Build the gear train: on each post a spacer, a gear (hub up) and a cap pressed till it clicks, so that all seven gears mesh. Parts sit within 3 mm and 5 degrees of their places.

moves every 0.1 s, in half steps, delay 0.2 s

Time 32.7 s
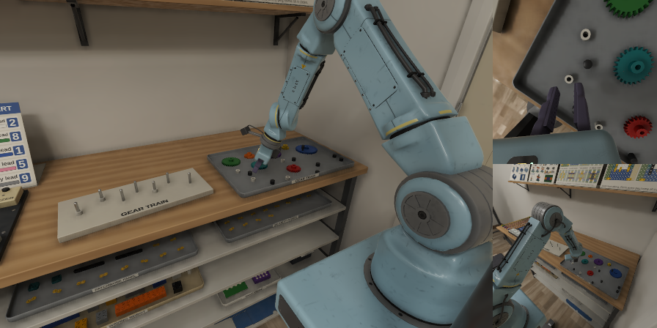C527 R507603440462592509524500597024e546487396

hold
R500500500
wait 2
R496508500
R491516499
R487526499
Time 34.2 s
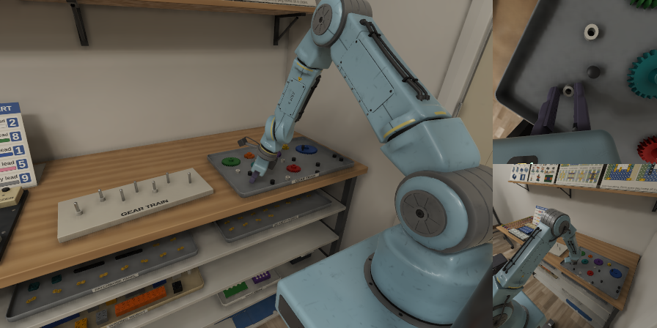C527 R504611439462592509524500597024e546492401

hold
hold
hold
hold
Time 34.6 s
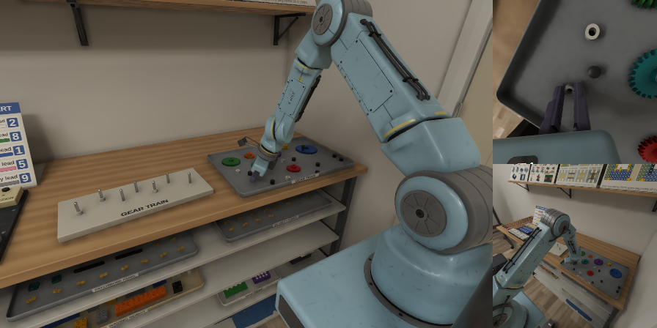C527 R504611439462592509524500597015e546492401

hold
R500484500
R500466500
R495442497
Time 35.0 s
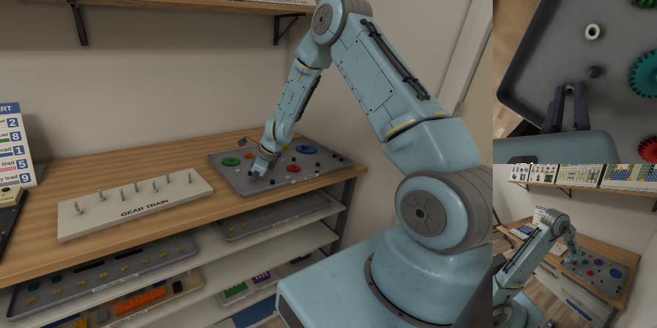C527 R504611439462592509524500597015e546492400

R485426493
R458432484
R431454472500498500500
R406480461500496500500
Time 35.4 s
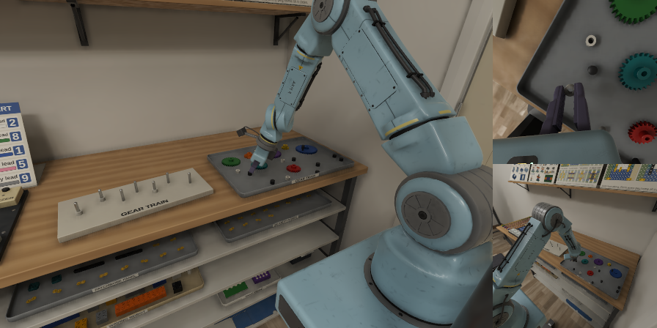C527 R502598438462592509524500597015e541483390

R395494457500496500500
R389502455500496500500
R387504454
R390502454500496500500
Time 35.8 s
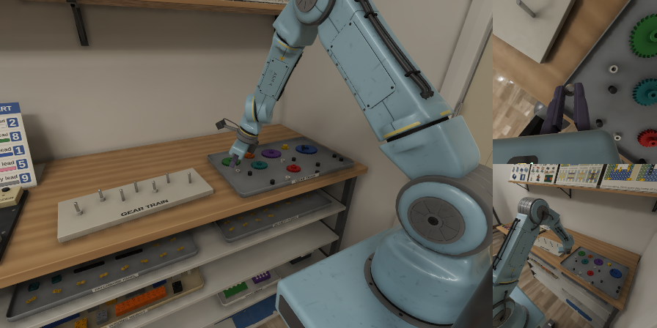C527 R481594430462592508521500598015e527483381

R390502454
R387502454502496501500
R386502453
R388502453500496500500
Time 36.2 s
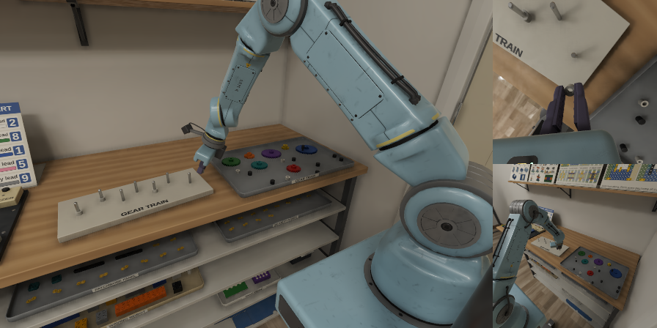C527 R457594420462592507519500598015e511489371

R388502453
R392502455499496502500
R397502458
R412502464502498501500
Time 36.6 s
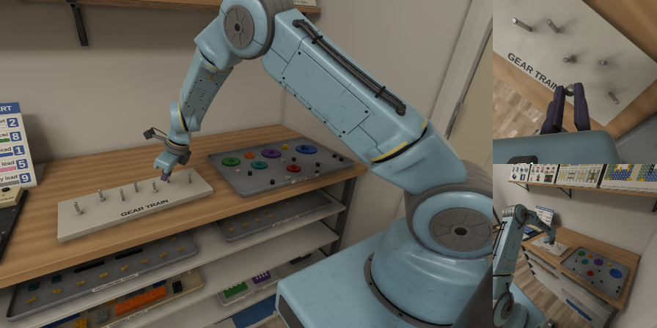C527 R433595409462592506516500599015e496498360

R431500472502498501500
R453500481
R474500489500498500500
R488500493
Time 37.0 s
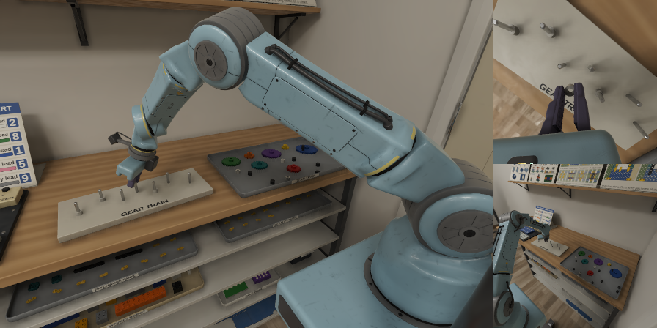C527 R415595402461592506514500599015e489506354

hold
hold
hold
hold
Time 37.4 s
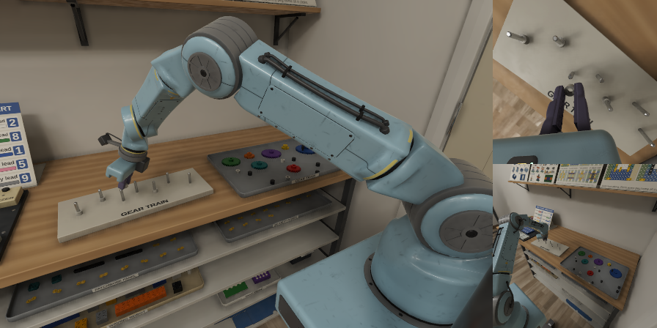C527 R413595401461592505514500599015e488507353

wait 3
R492504502
R483506504
R481508505
R485506502
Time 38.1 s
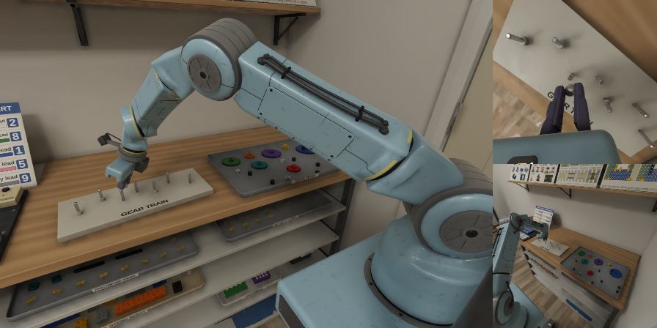C527 R411596401462592505514500599015e487509354

R490508501
R497512501
R501518503
R500522500
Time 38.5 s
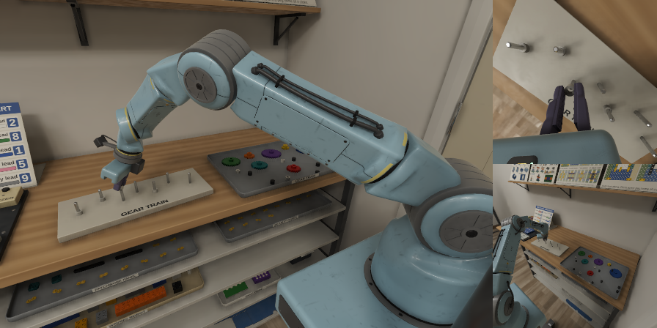C527 R409598402462592505514500599015e485512354

R500532500
R500540500
R500536500
R500524500
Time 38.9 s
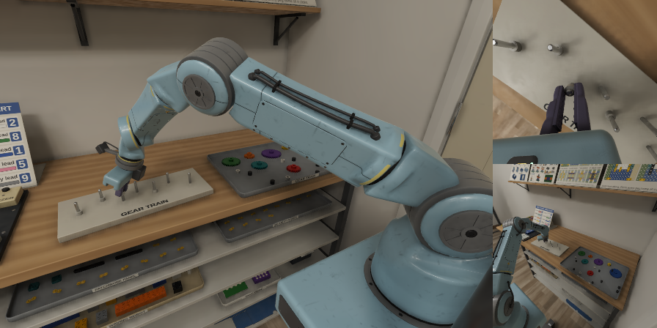C527 R409604402462592505514500599015e484516355

R500510500
hold
hold
R501500503500500500510
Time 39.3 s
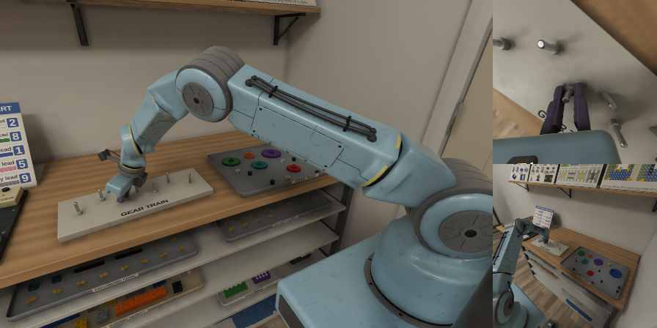C527 R409607402461592505514500599015e484517356

R501498506500500500509
hold
hold
hold
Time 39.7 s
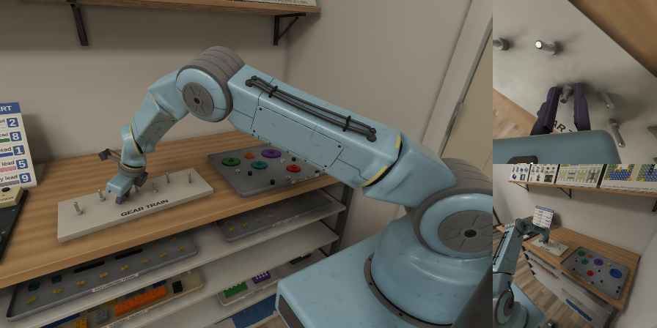C527 R409607403461592505514500599024e484517356

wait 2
R500486500
R502468501
R516446508500502500500
R533438518500504500500
R560452537500506500500
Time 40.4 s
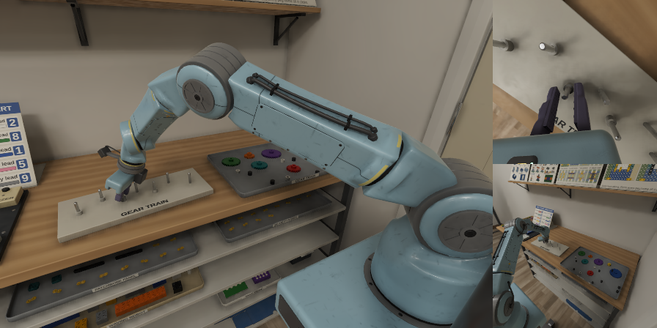C527 R410602403461592505514500599024e486513356

R584476551500508500500
R599492561500508500500
R604496564500508500500
R606500565498510499500
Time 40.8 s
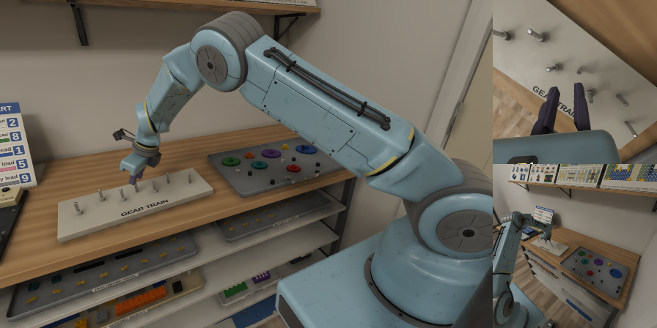C527 R424594411461592508519500598024e494501361

R603502561498510499500e556468553
R607502563500510500500
R604500564500510500500
R602500563500510500500
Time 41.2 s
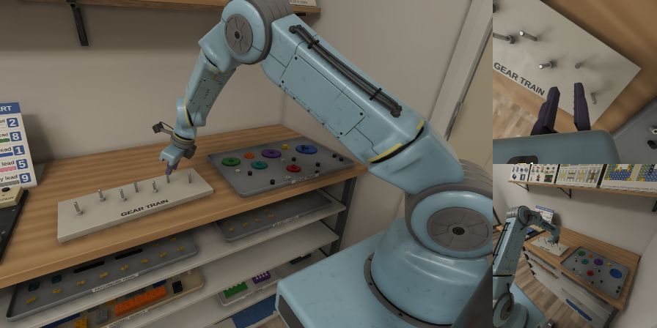C527 R447594425462592510526500597024e507493372

R606500565500510500500
R607500566500510500500
R602502560498508499500
R600506559498508499500
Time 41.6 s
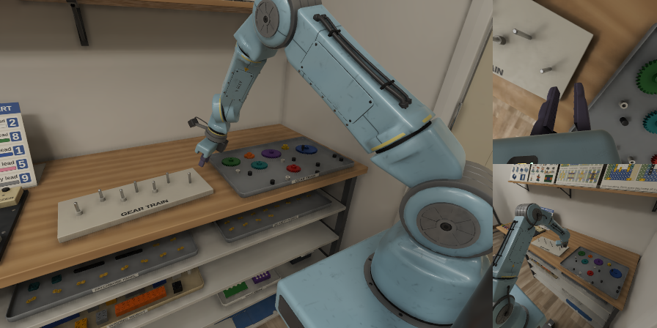C527 R472594441463592513533500594024e519490382

R590512555500508500500
R566530541501508498500
R541546525
R519544512
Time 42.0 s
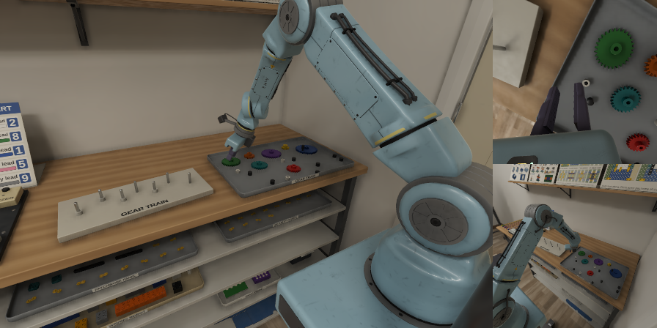C527 R490596451464592515538500592024e529491391

R509528505
R500514500
hold
hold
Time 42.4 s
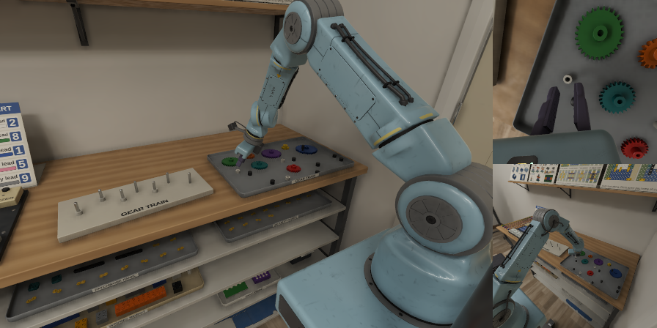C527 R494604453464592515539500592024e530495395

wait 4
R497508501
R493516500
R487526502
R486530501
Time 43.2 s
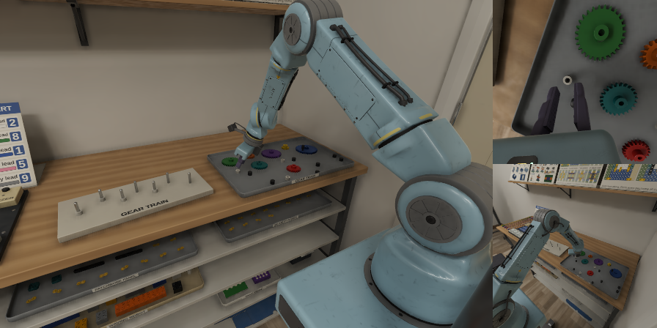C527 R493605454464592515539500592024e530496396

R491526499
R497516498
R499506497
hold
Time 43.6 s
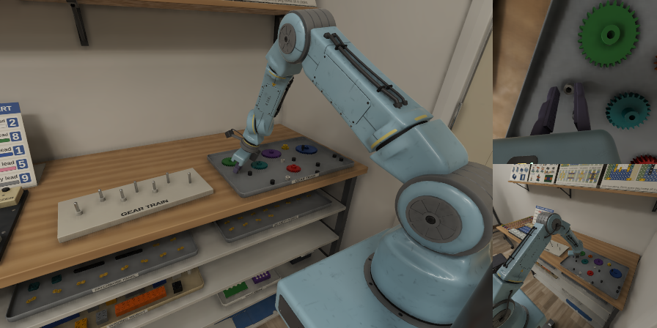C527 R491610454465592515540500592024e528500398

hold
R500500500500500500476
hold
hold
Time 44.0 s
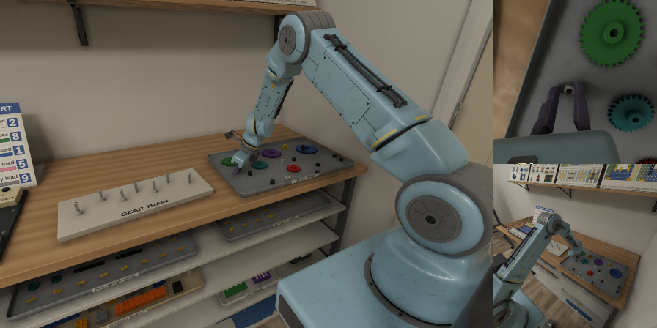C527 R491611453464592515539500592024e529500398

hold
hold
hold
R500486500
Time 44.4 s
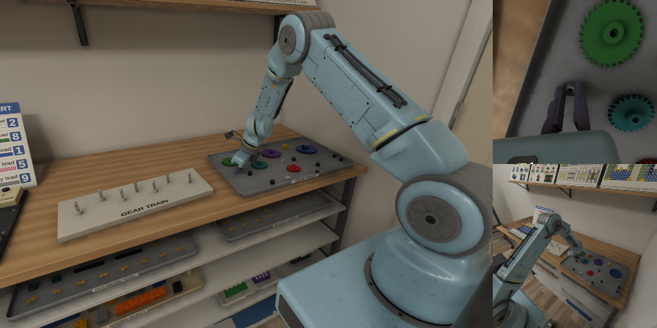C527 R491611453464592515539500592014e528500398

R500468500
R495442497
R488426493
R464432478500498500500
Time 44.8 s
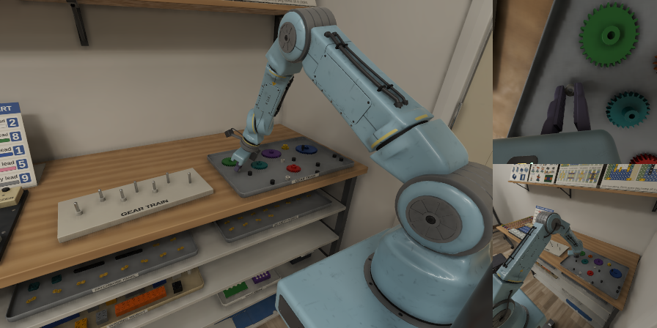C527 R491606453464592515539500592014e528496395

R441454466500496500500
R417478456500494500500
R401494447500492500500
R396504441500490500500
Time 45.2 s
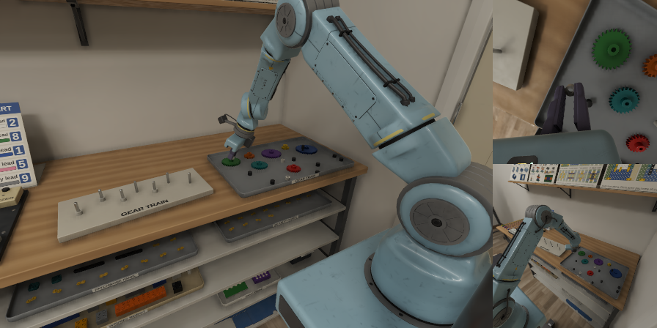C527 R481594448464592515538500593014e522490385

R394504440500492500500
R396502441500492500500
R397502442500492500500
R395502442502492501500
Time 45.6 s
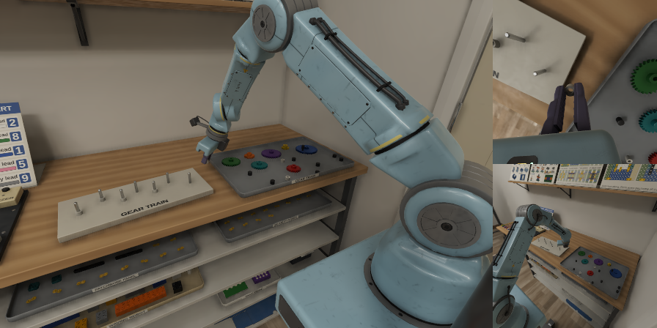C527 R459594435463592512532500595014e509494375

R397502442502492501500
R401502444499492502500
R406502447499492502500
R420502455500494500500
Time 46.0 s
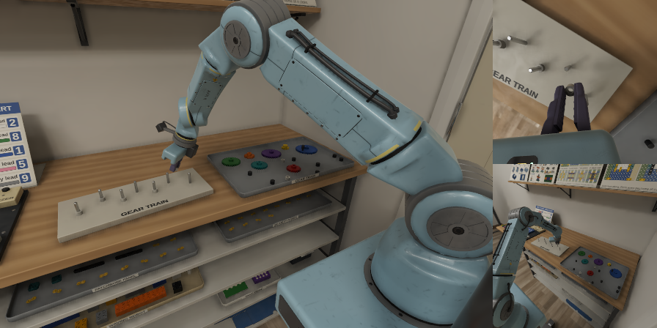C527 R437594423462592510526500597014e497500365

R438502464500494500500
R456502476
R473502486502498501500
R488498493
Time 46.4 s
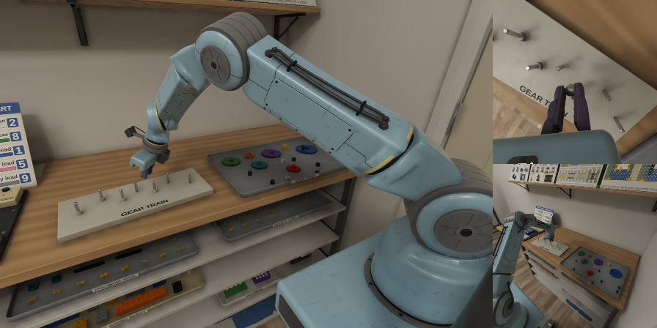C527 R421595414462592508521501598014e490507360

R497498498
hold
hold
hold
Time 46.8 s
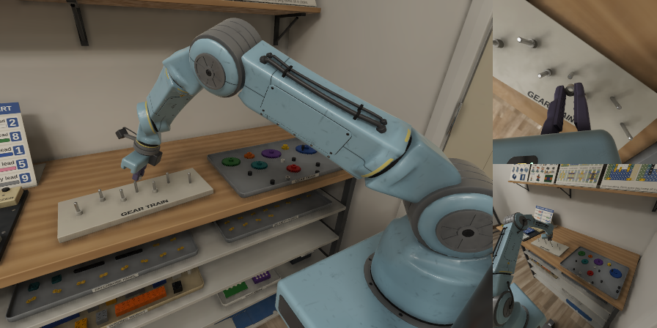C527 R418595412461592508521500598014e490508359

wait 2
R492504502
R483506504
R481506505
R485504502
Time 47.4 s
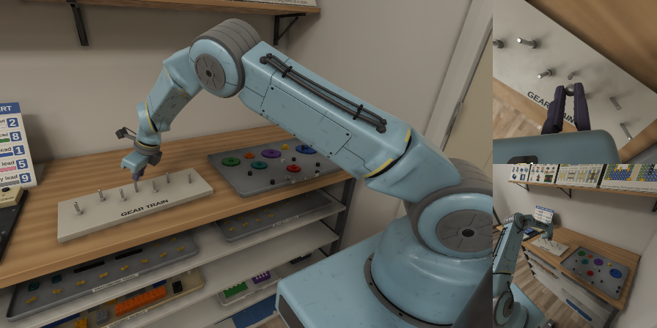C527 R417595413461592508521500598014e489510359

R492508502
R496514502
R499518502
R500522500
